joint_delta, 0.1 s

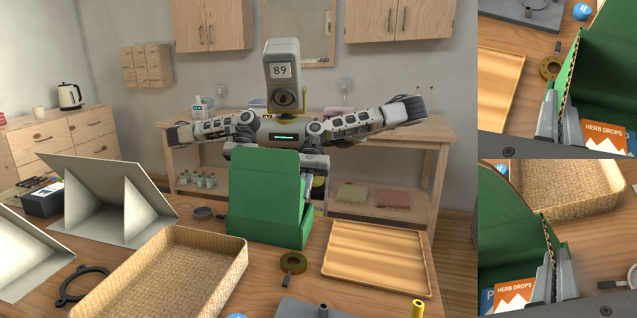R joints 100 29 -77 116 -120 102 85, 481 -81 163, 71 -6 -70, -8 -100 0, 2. L joints 127 43 -113 125 -117 67 86, 493 128 145, 77 -7 -64, -9 -100 0, 2. Torso joints 220. Base. Camera 1303 232 559, -88 -31 -35, -31 95 -6

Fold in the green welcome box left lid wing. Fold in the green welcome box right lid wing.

R520497430578419506606498 L476499477572345545632498 B500500500
